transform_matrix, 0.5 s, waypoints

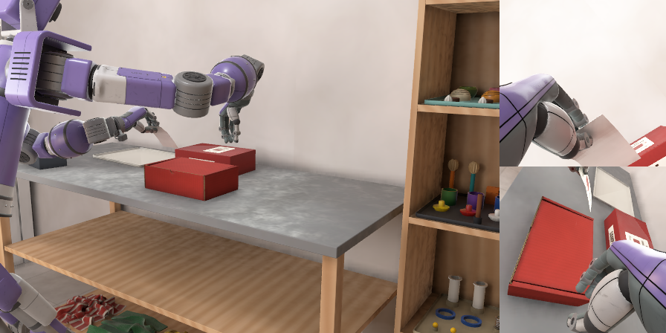R 566 -308 185, -6 -16 -99, 31 93 -17, 30, tips 16 25 124, 21 69 125, 4 69 125, -12 70 121. L 533 -5 192, 85 -1 -53, -53 0 -85, 0, tips 15 -42 123, 21 -53 125, 4 -54 125, -12 -52 120. Base. Camera -639 -1273 433, 78 58 -21, 60 -80 1
right matrix: -0.948 0.312 -0.059 0.566 0.317 0.935 -0.161 -0.308 0.005 -0.171 -0.985 0.185; gripper: 0.030; thumb: 0.016 0.025 0.124; index: 0.021 0.069 0.125; middle: 0.004 0.069 0.125; ring: -0.012 0.070 0.121
left matrix: -0.013 -0.531 0.847 0.533 -1.000 0.003 -0.014 -0.005 0.004 -0.847 -0.531 0.192; gripper: 0.000; thumb: 0.015 -0.042 0.123; index: 0.021 -0.053 0.125; middle: 0.004 -0.054 0.125; ring: -0.012 -0.052 0.120
base: 0.000 0.000 0.000

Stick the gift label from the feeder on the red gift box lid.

right matrix: -0.948 0.312 -0.059 0.566 0.317 0.935 -0.159 -0.308 0.006 -0.170 -0.985 0.185; gripper: 0.029; thumb: 0.015 0.026 0.124; ring: -0.013 0.070 0.121
left matrix: 0.017 -0.530 0.848 0.538 -1.000 -0.011 0.012 -0.127 0.003 -0.848 -0.530 0.188; gripper: 0.001; thumb: 0.016 -0.051 0.120; index: 0.020 -0.047 0.122; middle: 0.005 -0.051 0.123; ring: -0.012 -0.051 0.120
